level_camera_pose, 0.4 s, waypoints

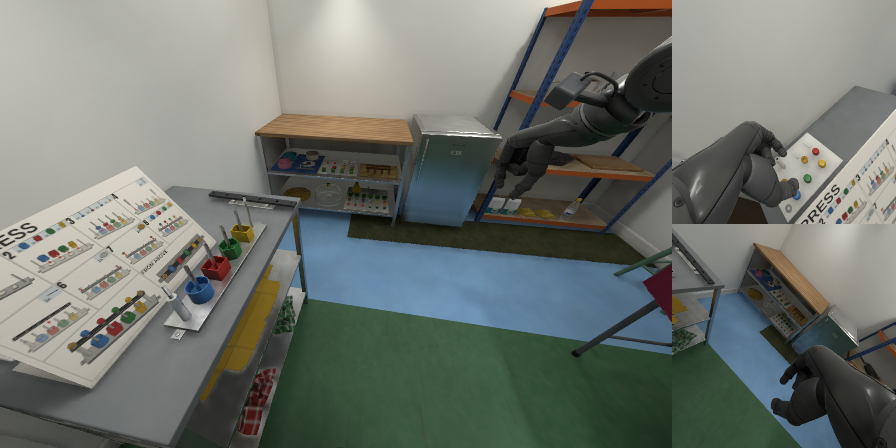R 327 204 375, 0 100 1, -10 -1 100, 12, tips 14 28 125, 15 66 126, 6 43 74, -10 41 66, -22 39 60. L -642 200 297, 13 96 25, 89 0 -46, 21, tips 15 -22 124, 15 -72 125, 7 -43 74, -10 -41 66, -22 -39 60. Base. Head -6 33. Camera 527, 1 62 78, 100 -1 0
R582551344500600501490499600012t500500500i500500500m500500500r500500500l500500500 L340550324513596525589500454021t500500500i500500500m500500500r500500500l500500500 B500500500 E500500

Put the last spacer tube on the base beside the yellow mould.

R582551344500600500491500600012l501500499 L316555326511597522588501453021t499500500r500500499
